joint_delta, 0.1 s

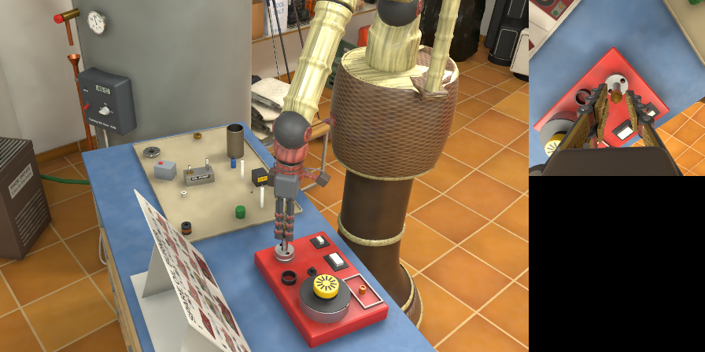R joints -51 43 27 71 0 38 74, 457 527 140, 0 0 -100, -40 -92 0, 29. Torso joints 448. Base. Camera 685 1513 997, -14 -81 -57, -99 15 2

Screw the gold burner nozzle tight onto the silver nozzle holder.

R500500501499501501209500
